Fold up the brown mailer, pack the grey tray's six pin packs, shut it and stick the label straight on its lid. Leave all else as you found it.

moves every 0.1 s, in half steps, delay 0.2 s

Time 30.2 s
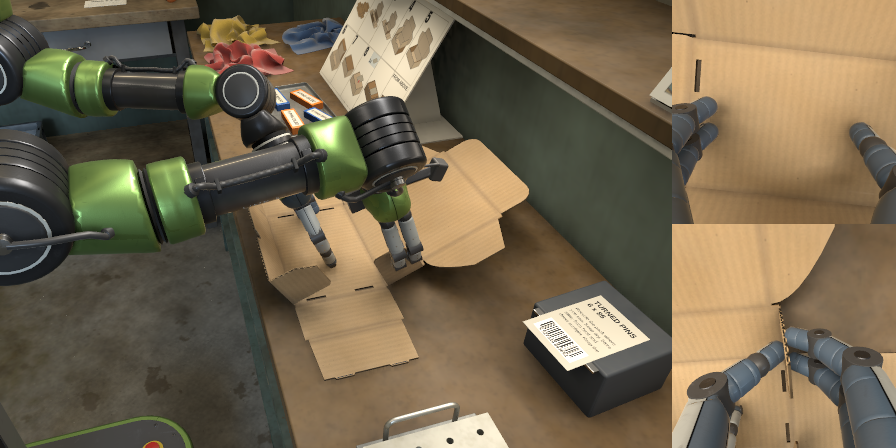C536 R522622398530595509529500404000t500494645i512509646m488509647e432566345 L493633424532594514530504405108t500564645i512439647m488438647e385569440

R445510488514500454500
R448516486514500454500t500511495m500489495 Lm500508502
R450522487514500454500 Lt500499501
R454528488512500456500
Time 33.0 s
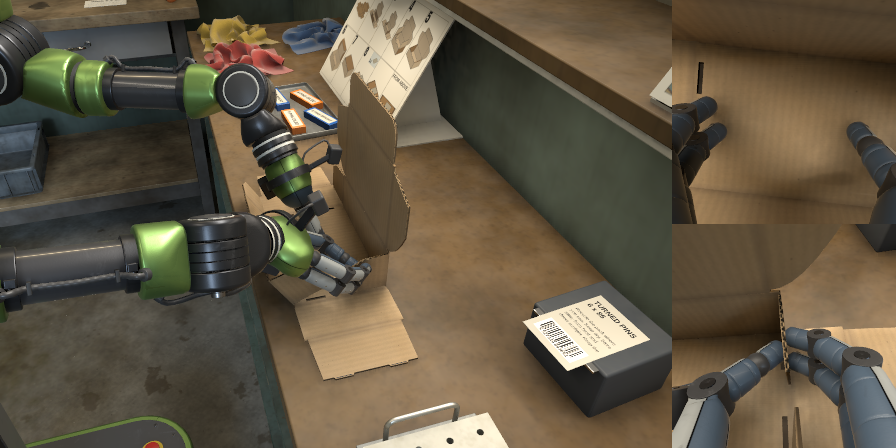C536 R507627394578558523529500404000t500494645i512508646m488509646e394569329 L493632424533593515530505405102t500561646i512439647m488445648e385570440

R498510499t500521488i500483492m500480490 Lt500504500i500497500m500492499
R498514499t500527482i500478488m500475486
R498520499
R498522499t500526483i500478489 L500498500
R498524501 L495482505498500499500
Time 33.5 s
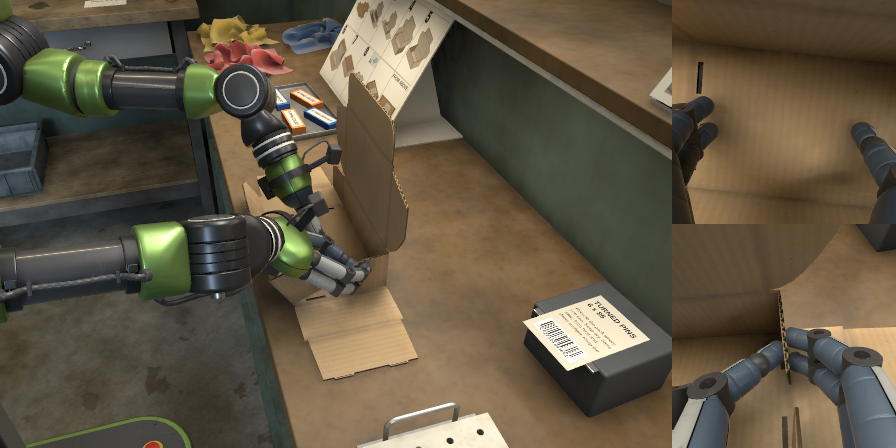C536 R507627394578558523529500404000t500495644i512508645m488508646e394569329 L493632424533593515530504405111t500565646i512436647m488437647e385569440

R499522502m500475486 L487462511499498496500
R499522502 L483436518500498492500
Rt500527483m500476488 L482416520503498490500
L487426517502500492500
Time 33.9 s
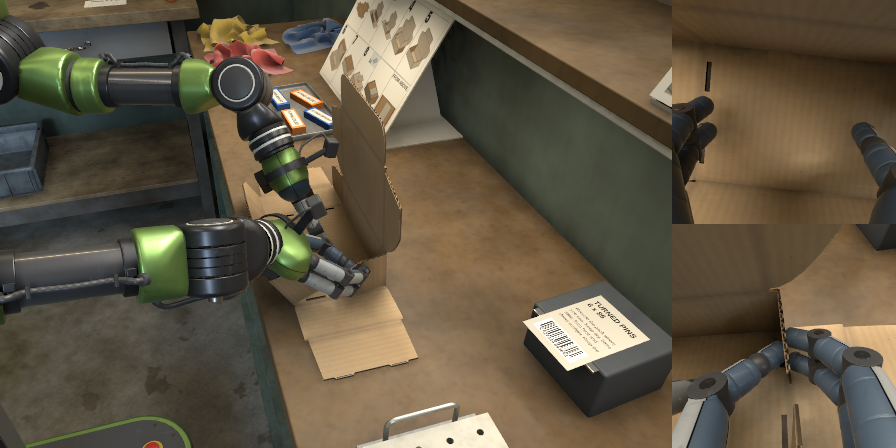C536 R506628394578557523529500404000t500495644i512508645m488508646e394569329 L492629425534593514530504405112t500566646i512436647m488437647e383570440

L493452511
hold
L501494502
hold
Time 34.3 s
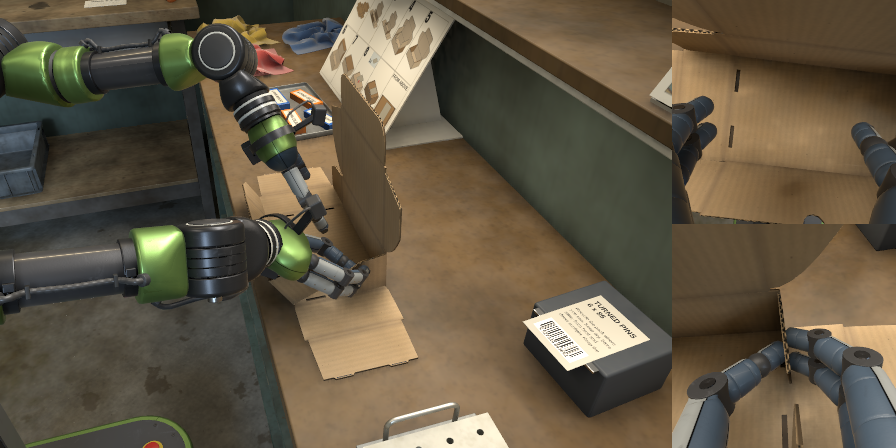C536 R506628394579557523529499404000t500495644i512508645m488509646e394569329 L490618427538591515530503405112t500566646i512436647m488437647e378570440

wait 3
L506502502
hold
L506502502
hold
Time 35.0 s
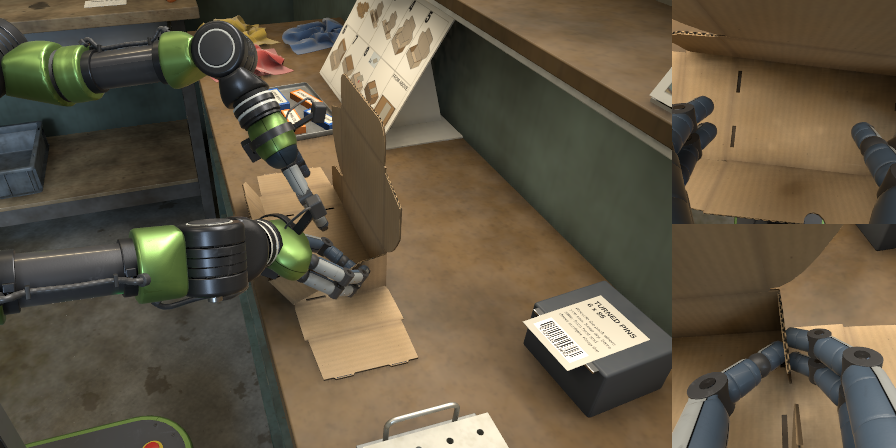C536 R506628394579557523529499404000t500495644i512508645m488509646e394569329 L490618427538591515530503405112t500566646i512436647m488437647e378570440

hold
L499494518493510494500t500499500i500501500m500501500
L498488537485522486500t500491500i500509500m500509500
L494482552478530480500t500489500i500511500m500511500
L495478557475534477500t500489500i500511500m500511500
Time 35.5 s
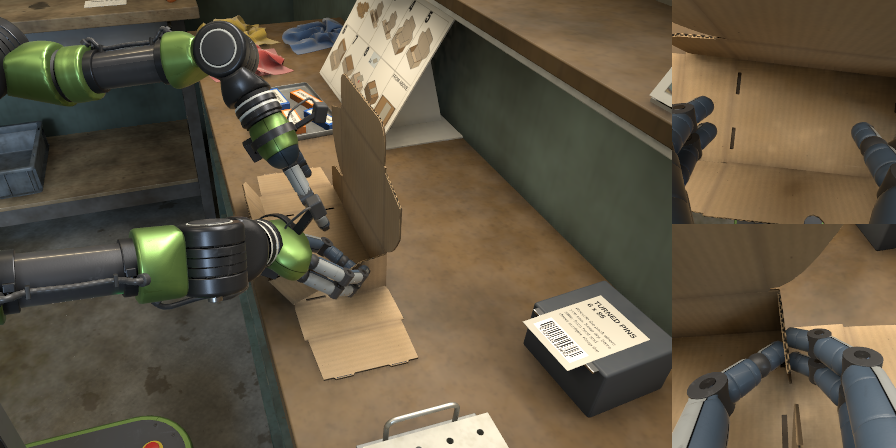C536 R506628394579557523529499404000t500495644i512508645m488509646e394569329 L491618428538591514530503404112t500565646i512436647m488437647e378570440

L497478559475534477500t500489500i500511500m500511500
L498482562475534479500t500489500i500511500m500511500
L501492565475536479500t500489500i500511500m500511500
L506504572477536479500t500500499i500501500m500501500
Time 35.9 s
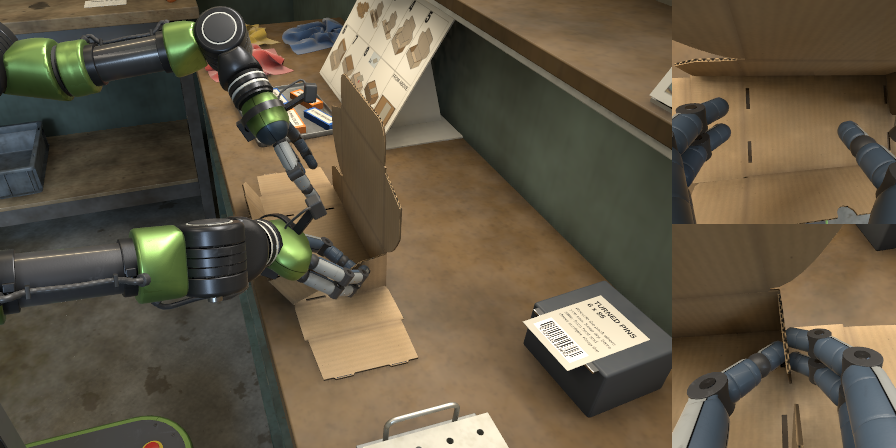C536 R506628394579557523529499404000t500495644i512508645m488509646e394569329 L490615436549587496512488401085t500552646i512450647m488450647e376570441

L514522580476538481500t500491499i500507499m500507499
L520540588478538482500t500497500i500503500m500503500
L533554585479538484500t500495500i500504500m500504500
L546558574483536485500t500489498i500509499m500509499
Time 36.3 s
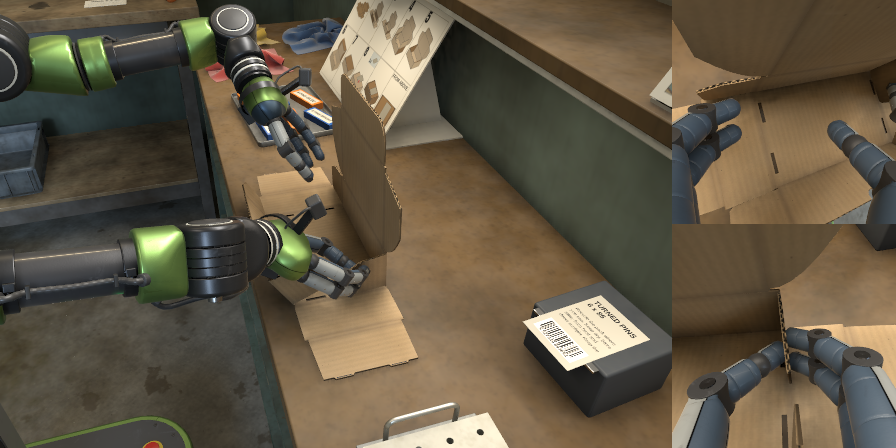C536 R506628394579557523529499404000t500495644i512508645m488509646e394569329 L490614446556579474491475404069t500544645i512458647m488458647e382570444

L558548540489530489500t500499500i500501500m500501500
L556536507491522494500
L524520481487504503500
L485508469481488509500m500497500
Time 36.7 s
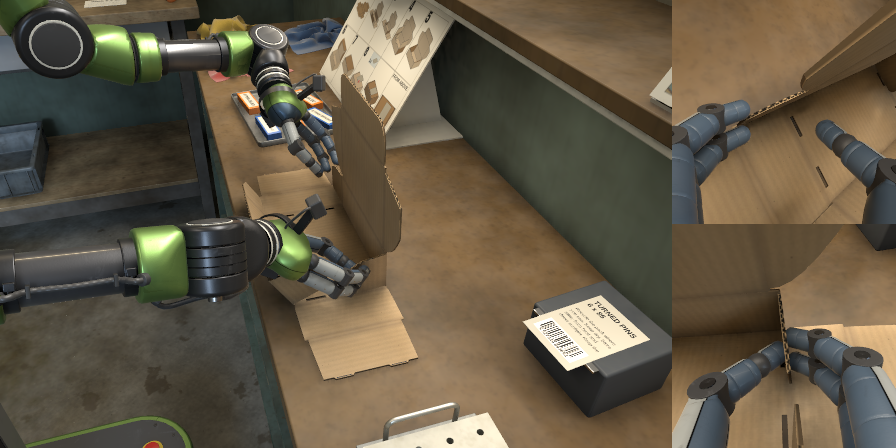C536 R506628394579557523529499404000t500495644i512508645m488509646e394569329 L496623457555570455469467411052t500534645i512465646m488466646e400565456

L457502460478474513500m500497500
L448498453476466512500
L454496438477462510500m500498501
L464496424479462509500i500502500m500500501
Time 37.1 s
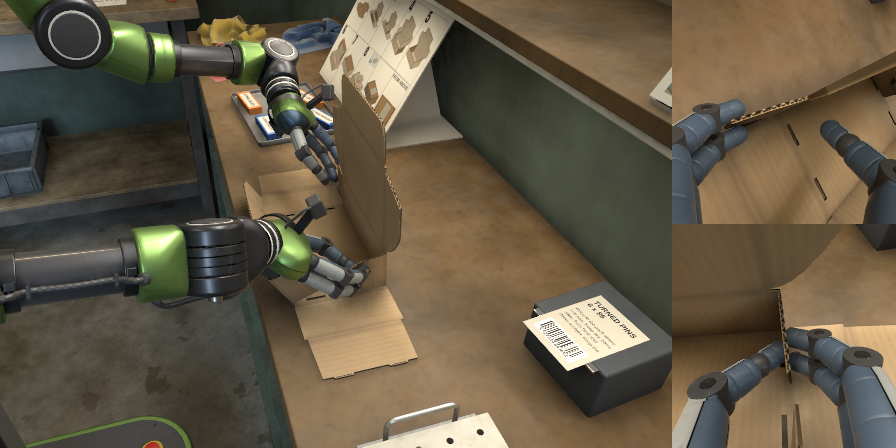C536 R506628394579557523529499404000t500495644i512508645m488509646e394569329 L497625454555567450472459413060t500539645i512461647m488462646e402565456

L484498411482466506500
L504500406487472503500i500509500
L524502411490482497500i500515500
L534502426494490492500i500520500m500495500
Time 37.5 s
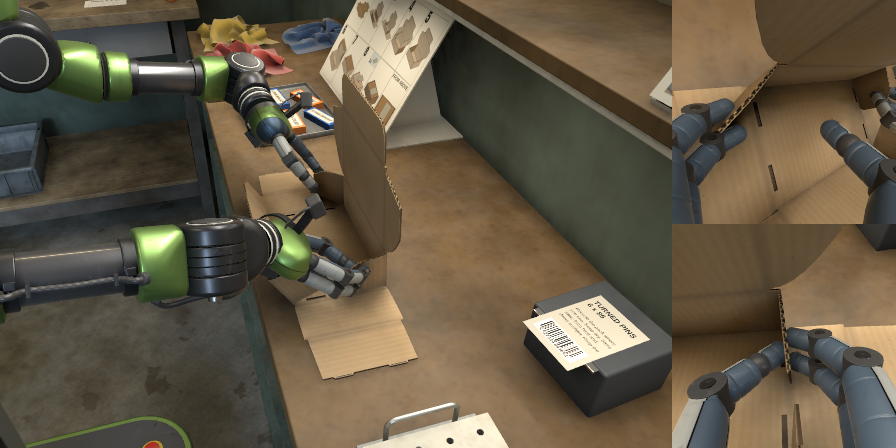C536 R506628394579557523529499404000t500495644i512508645m488509646e394569329 L491624444561565455492449414065t500539645i512451646m488463647e386569447

L532504451i500523500m500490500
Li500521499m500490500
L511500490499500498500i500513499m500497500
Li500507499m500501500
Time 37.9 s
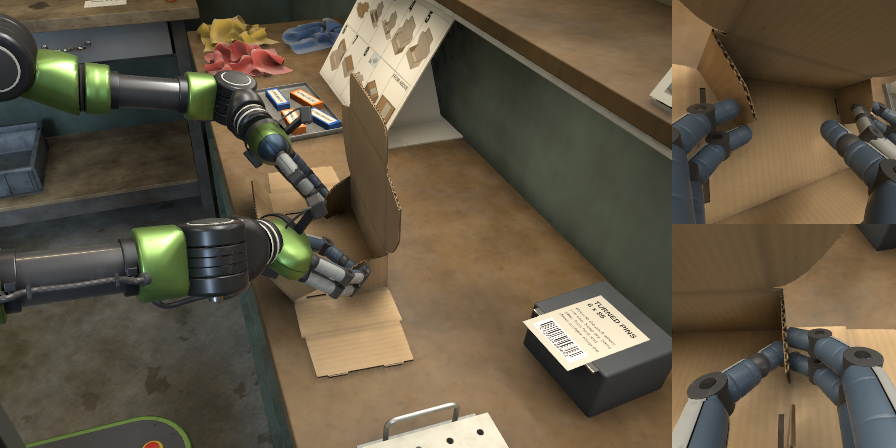C536 R507628394579557523529499404000t500495644i512508645m488508646e394569329 L495624432566562458499446416059t500539645i512461646m488464647e382570443

Li500502500
Li500498500
L498500506499500502500i500496501
L481496532495504511500i500494501
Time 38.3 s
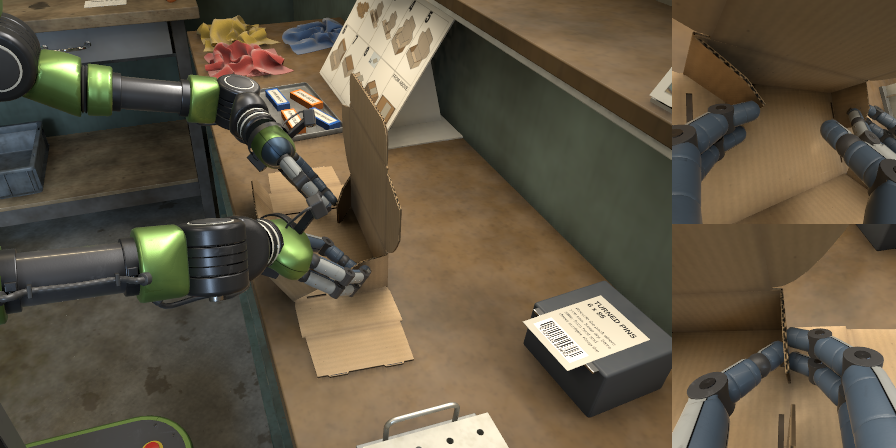C536 R507628394579557523529499404000t500495644i512508646m488508646e394569329 L496624431567561458498445416055t500539645i512472646m488461647e382570443

L458492563490508522500i500493501
L442482592485512533500i500494500
L430476608481514539500i500495500
L415478608481514539500
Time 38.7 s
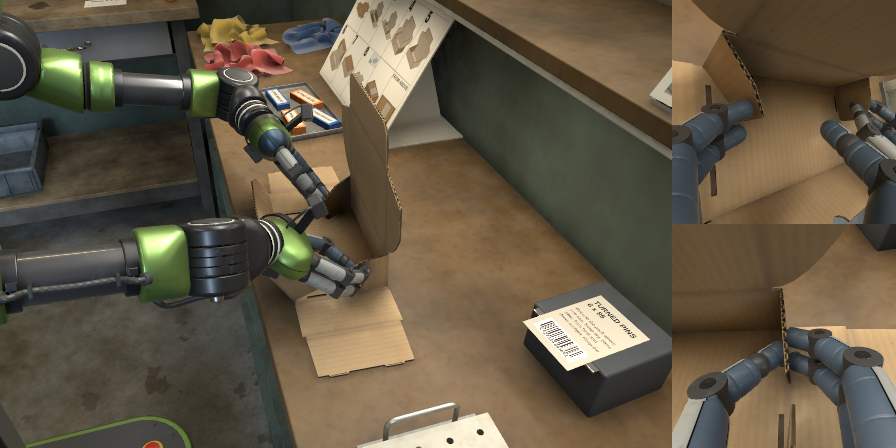C536 R507628394579557523529499404000t500495644i512508645m488508646e394569329 L492623436562564455500442418058t500539645i512466647m488462647e383570444

L399484593482512537500
L381496557486508527500
L371504519493506519500
L375518479
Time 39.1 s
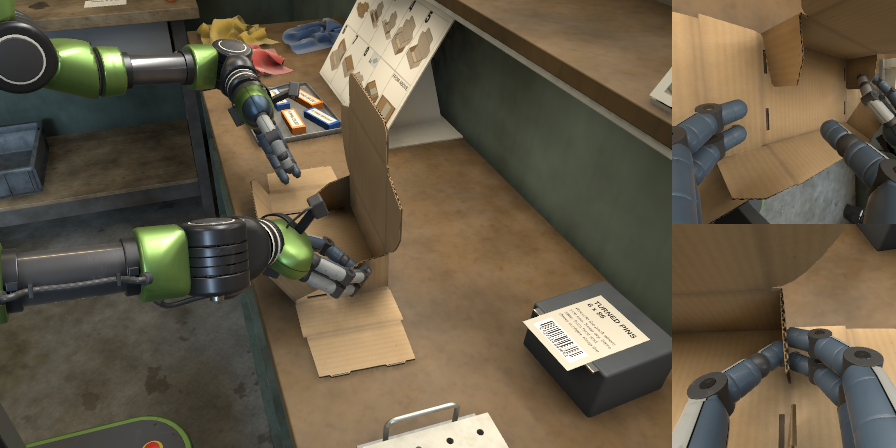C536 R507628394579557523529499404000t500495644i512508645m488508646e394569329 L478620452545569444506435424060t500539645i512462647m488462647e385569448

L394526455498502506500
L440538438
L489538439
L535518462
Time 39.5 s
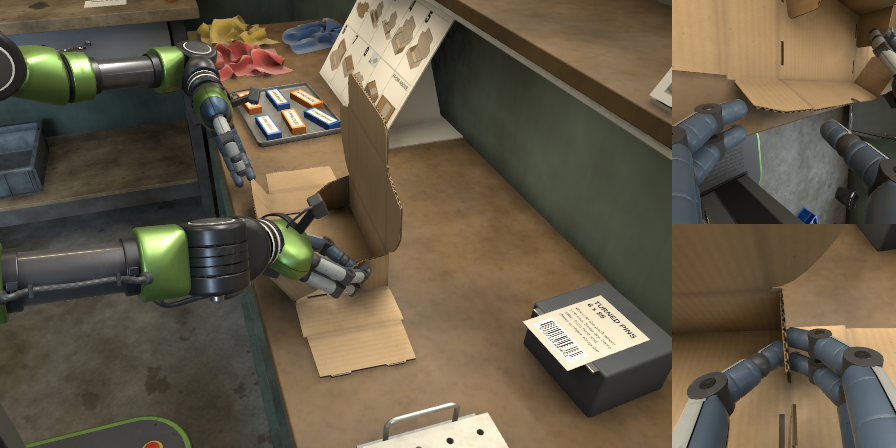C536 R507628395579557523529499404000t500495644i512508646m488508646e394569329 L460623450540571442509434426060t500539645i512462647m488462647e375570441

L563490490
L581470501
L588464495
L582468470
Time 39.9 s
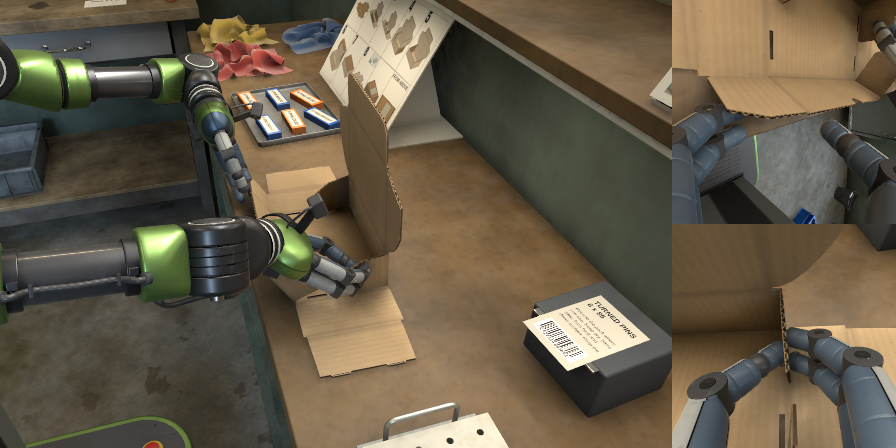C536 R507628395579557523529499404000t500495644i512508646m488508646e395569329 L464625444540571442509434426060t500539645i512462647m488462647e374570440

L574474447
L553482427
L532490419
L509498420
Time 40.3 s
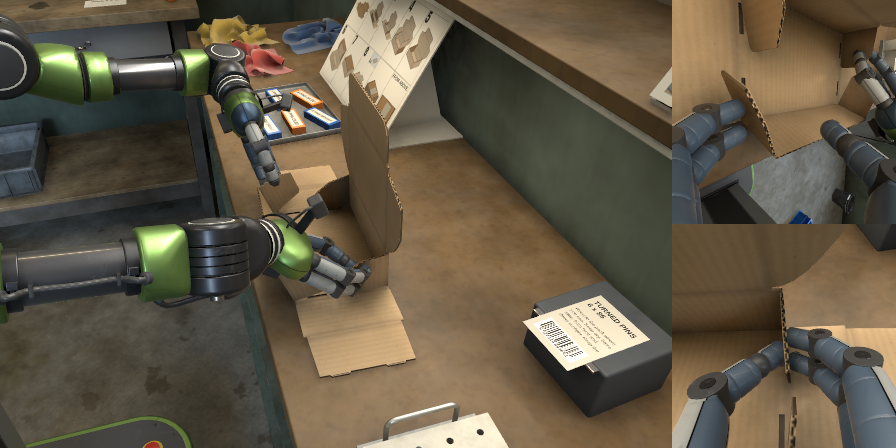C536 R507628394579557523529499404000t500495644i512508646m488508646e394569329 L477620440540571442509434426060t500539645i512461647m488462647e380570444

L496506429
L491508450m500504500
hold
L497502489m500503500
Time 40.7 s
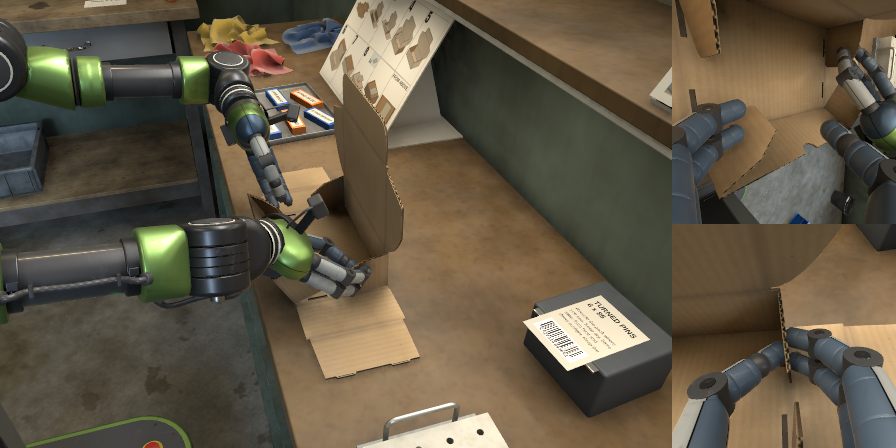C536 R507628394579557523529499404000t500495644i512508645m488509647e394569329 L479619428540571442509434426061t500539645i512462647m488460647e378570442

hold
hold
Lm500502499
hold
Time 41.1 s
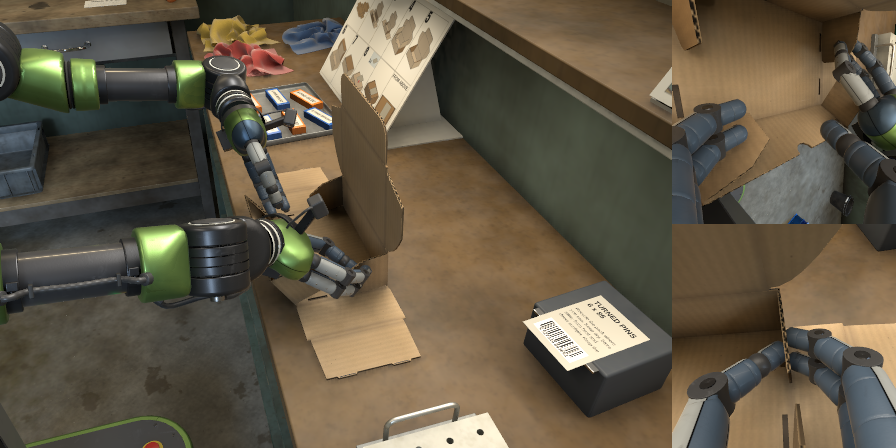C536 R507628394579557523529499404000t500495644i512508645m488509647e394569329 L478620426540571442509434426060t500539645i512462647m488463647e377570441

hold
Lm500499500
L501502498
hold
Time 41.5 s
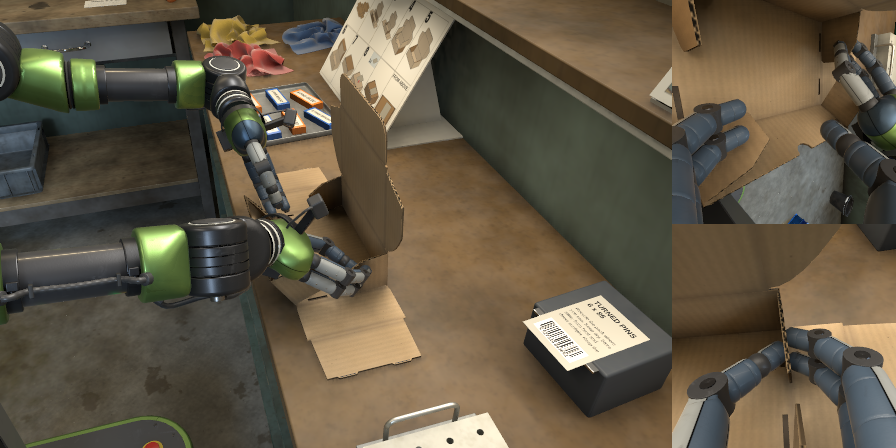C536 R507628394579557523529499404000t500495644i512508645m488509647e394569329 L478620426540571442509434426059t500539645i512462647m488464646e377570441

hold
L508494525m500498501
L511488553
L505494582
L485506593m500499500
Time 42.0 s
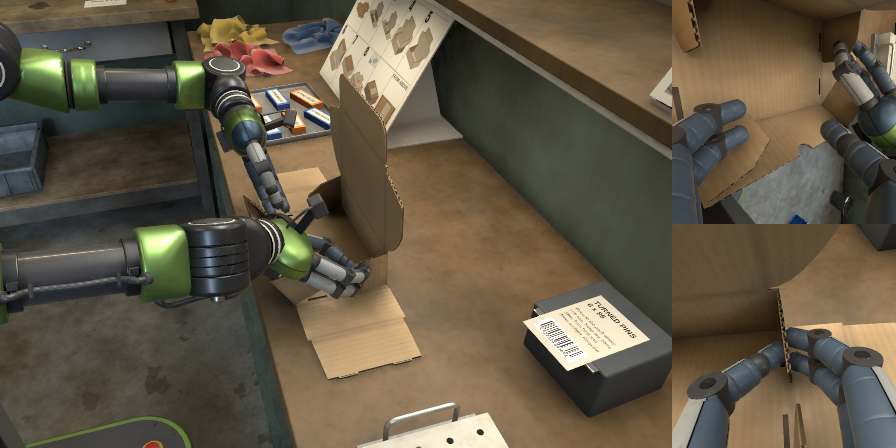C536 R507628394578557523529499404000t500495644i512508645m488509647e394569329 L478620426540571442509434426059t500539645i512462647m488463646e377570441

L447516567
L409518530m500501500
L381516489m500501500
L379512464
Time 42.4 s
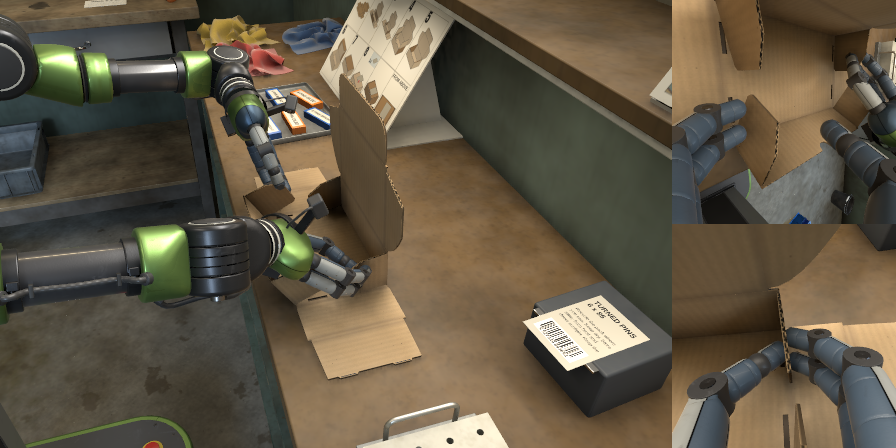C536 R507628394578557523529499404000t500495644i512508645m488509647e394569329 L477620439540570441509433426060t500539645i512462647m488461647e380570444

L418512435
L469510415
L518502426
L547490455
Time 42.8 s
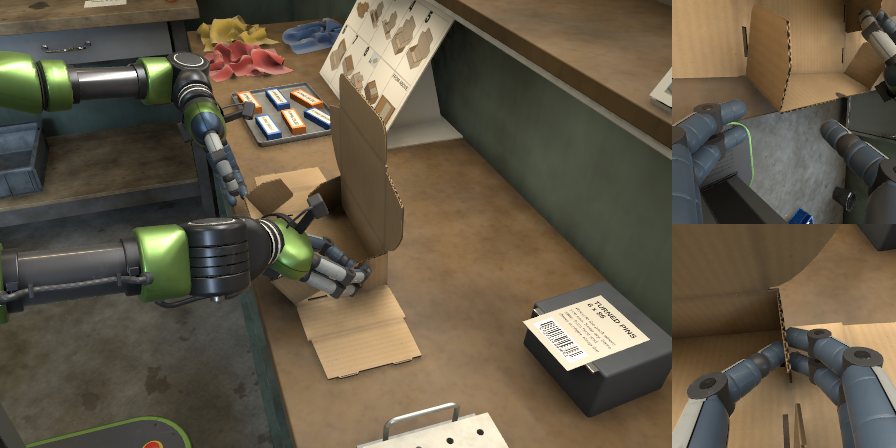C536 R507628394579557523529499404000t500495644i512508646m488509647e395569329 L459622436540571442509434426060t500539645i512462647m488462647e367570435

L558482484
R496520499501500502500 L556480500
R496520499503500497500 L540486505
R494522498505500489500
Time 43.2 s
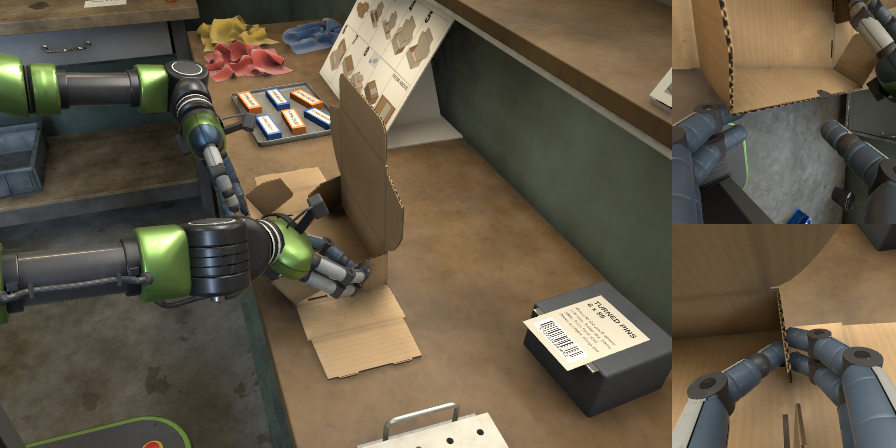C536 R507628394578557523529499404000t500495644i512508646m488509647e395569329 L463622427540571442509434426060t500539645i512462647m488462647e365569436

R494522498506500485500
R495522497505500483500
R495522497
R495522497502500494500 Li500502500
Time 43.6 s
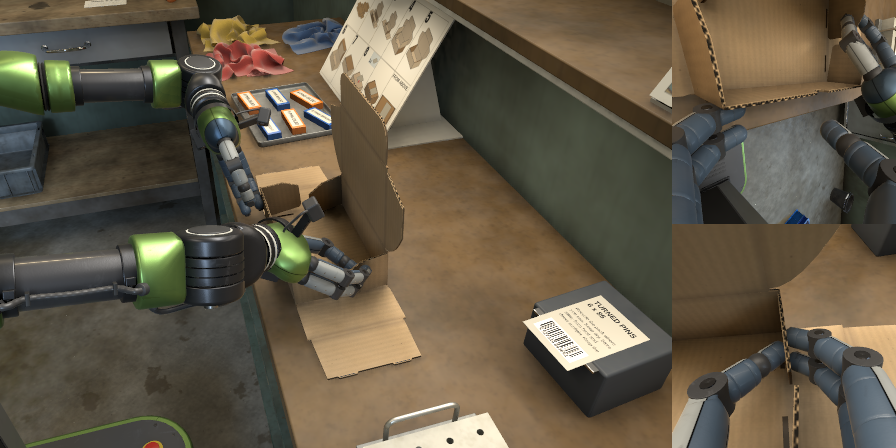C536 R507628395582552525529500404000t500495644i512508646m488509647e394569329 L468620427540571442510434426060t500539645i512461647m488462647e368570438

hold
L502500499
hold
hold
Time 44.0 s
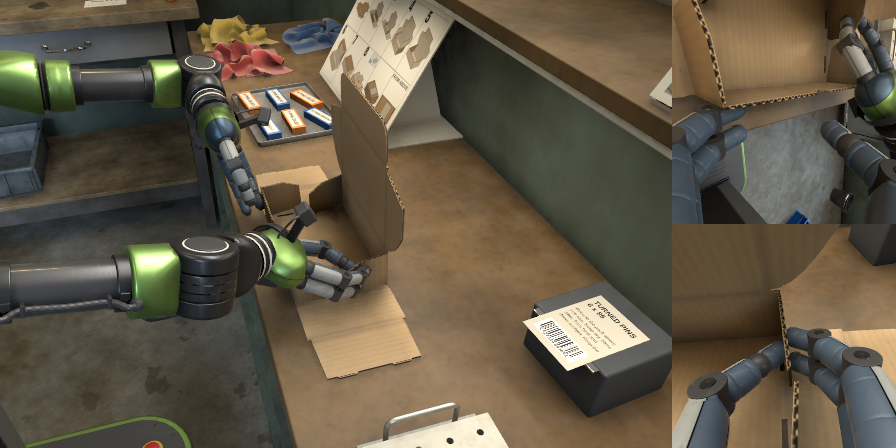C536 R507628394585546525529499404000t500495644i512508646m488509646e393569329 L468620427540571442509433426060t500539645i512461647m488462647e369570438

R496520499500500500500
R496522499501500496500 Li500502500
hold
hold
hold
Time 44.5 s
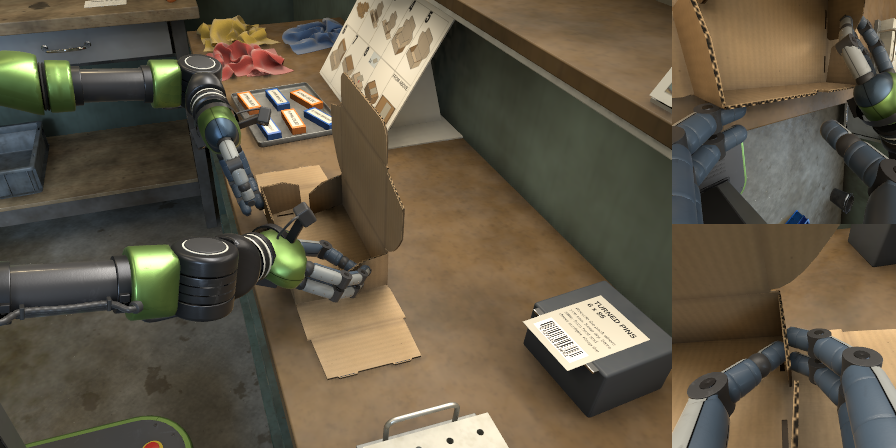C536 R507628394586545525529499404000t500495644i512509646m488509646e393569328 L468620427540571442509434426060t500539645i512462647m488462647e369570438

hold
hold
L486508496t500492500i500509500m500509500
L471512499t500488500i500512500m500512500
R497520497502500501500 L453510529t500488500i500512500m500512500
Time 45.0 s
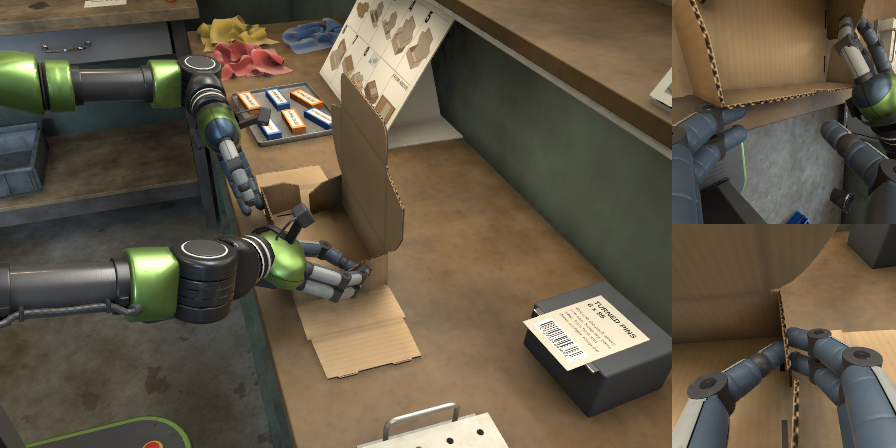C536 R507628394586544525529499404000t500495644i512509646m488509646e393569328 L468620427540571442509433426059t500539645i512462647m488462647e369570438

L445502566t500489500i500511500m500512500
L460498603501496504500t500492498i500506498m500507498
L482500623502492509500t500497500i500503500m500503500
L512504634504488516500t500494499i500505499m500505499
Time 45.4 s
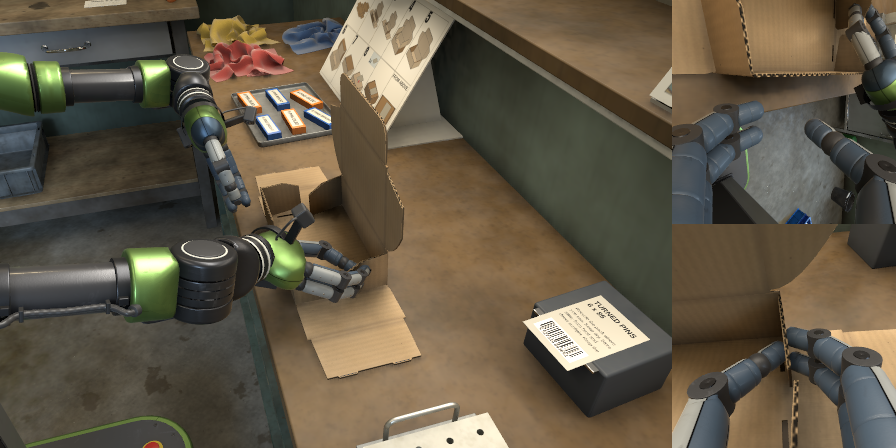C536 R507628394586544525529499404000t500495644i512508646m488509646e393569328 L461621432540570442509433426030t500524645i512477647m488477647e366570436

L534510635505484522500t500485495i500512497m500512497
L551512636506482524500t500498500i500502500m500502500
L558516633506480524500t500505502i500497501m500497501
L564518627506478524500
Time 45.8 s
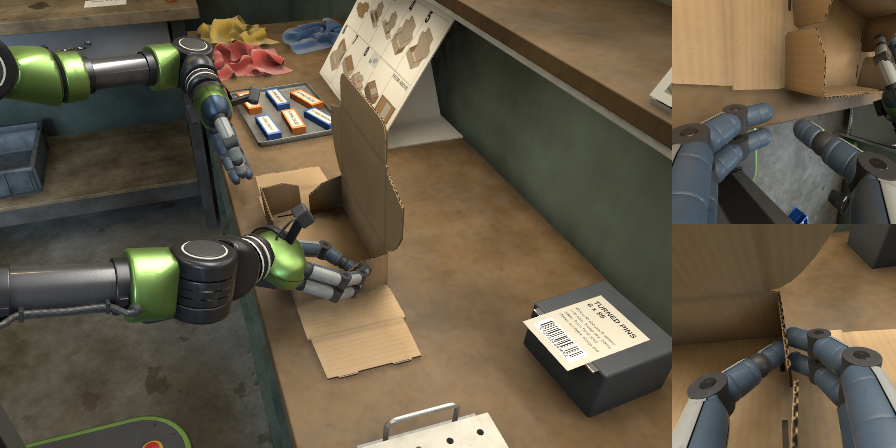C536 R507628394586544525529499404000t500495644i512508646m488509646e393569328 L462622453539574445519435426011t500513642i512485645m488485645e373570440

L568522617506476524500i500497501
L577530601507474527500
L578536581509474527500
L561530551509480521500
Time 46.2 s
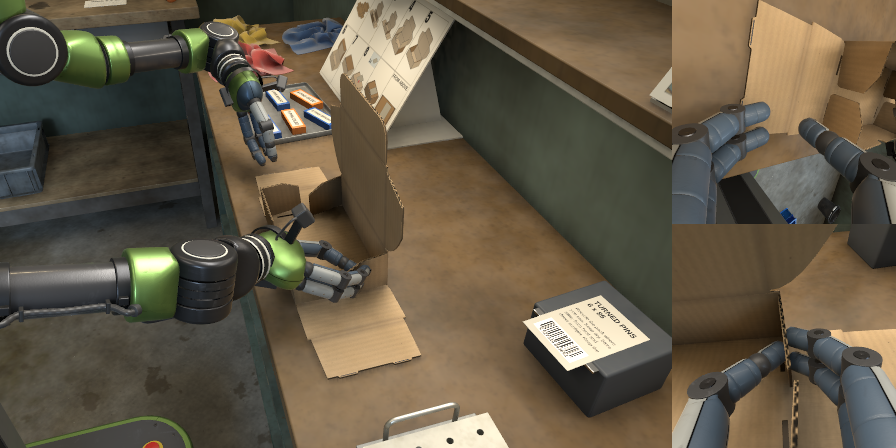C536 R507628395586544525529499404000t500495644i512508646m488509646e393569328 L472625473534580451536441428023t500521645i512480646m488481646e386569452

hold
hold
hold
hold
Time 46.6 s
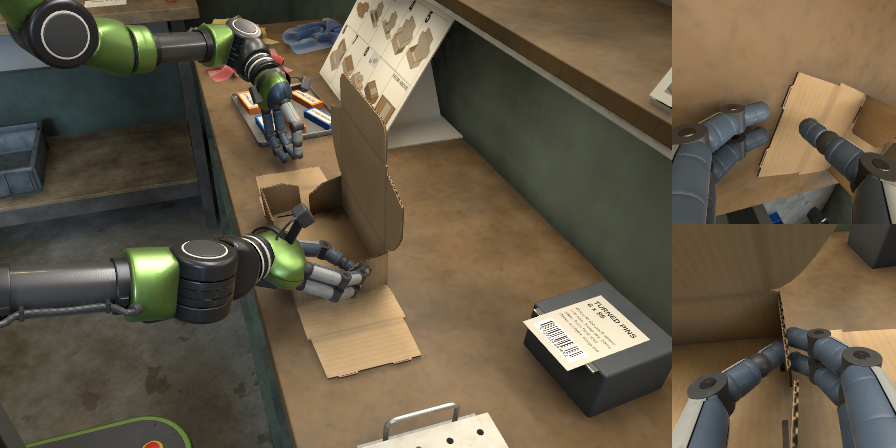C536 R507628395586544525529499404000t500495644i512508646m488509646e393569328 L480629482530585457549448430024t500521646i512480646m488480646e395565461

hold
L502500501t500521500i500516496m500511500
Lt500524501i500520492
Lt500523500i500520491m500510500
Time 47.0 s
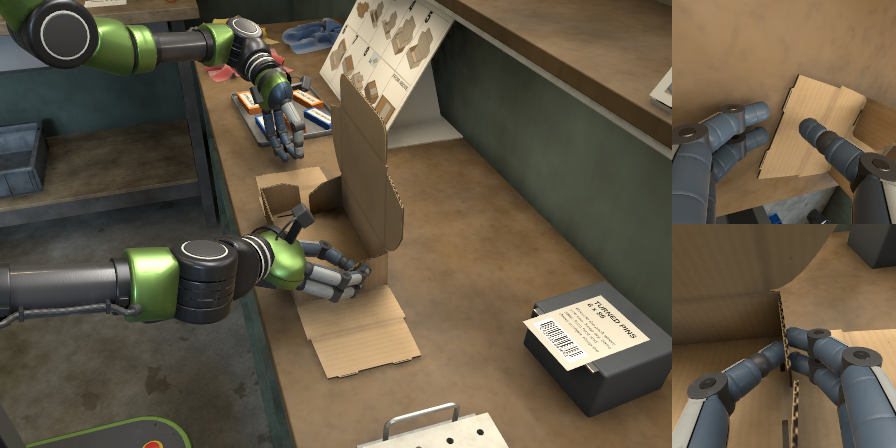C536 R507628395586544525529499404000t500495644i512508646m488509646e393569328 L481629482530586458550448430024t500522646i512480646m488481646e396565461

Lt500512499i500519489
L501500498i500517488
Li500514489
Li500508491
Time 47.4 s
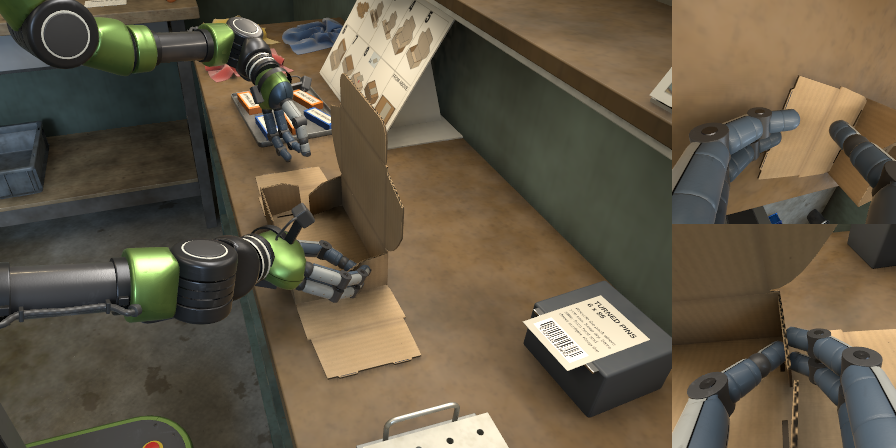C536 R507628395586544525529499404000t500495644i512508646m488509646e393569328 L481629482530586458550448430031t500547646i512506635m488492647e396565461

Li500505492
Li500503493
Li500502493
Li500502493
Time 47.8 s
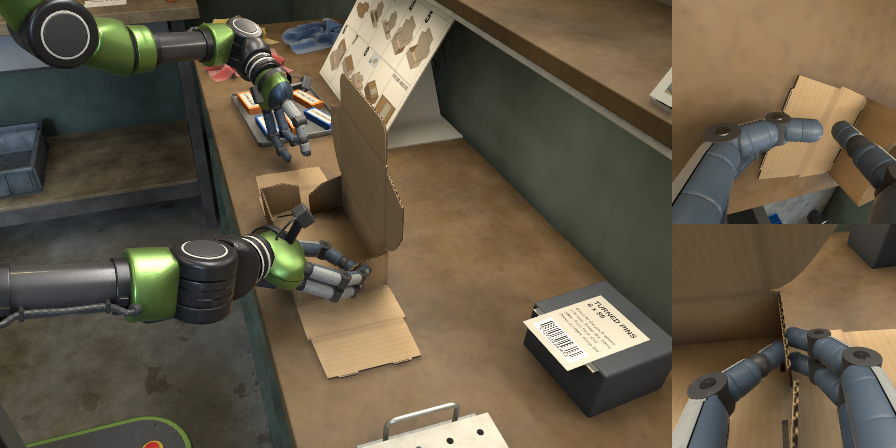C536 R507628395586544525529499404000t500495644i512508646m488509646e393569328 L481629482530586458550448430027t500548645i512517623m488492647e396565461

Li500501493
Li500501494
hold
L501502498500498500500
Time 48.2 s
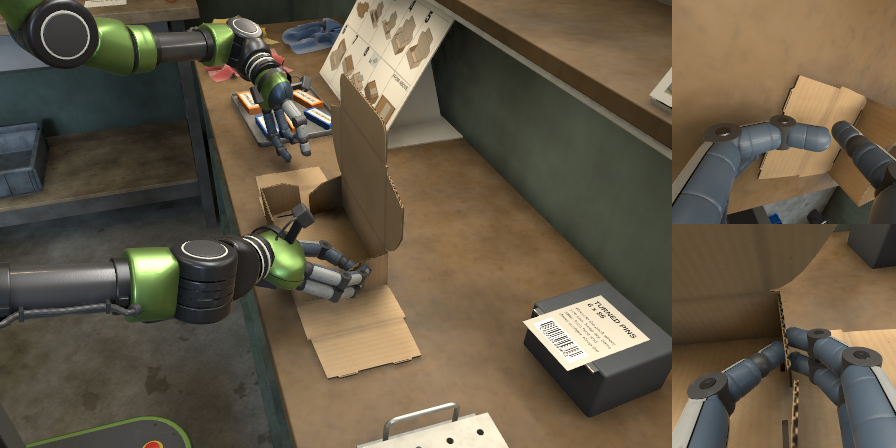C536 R507628395586544525529499404000t500495644i512508646m488509646e393569328 L481629482530586458550448430025t500548645i512519614m488492647e396565461

L500514494
L497526487500496500500
L500528484
L500522484
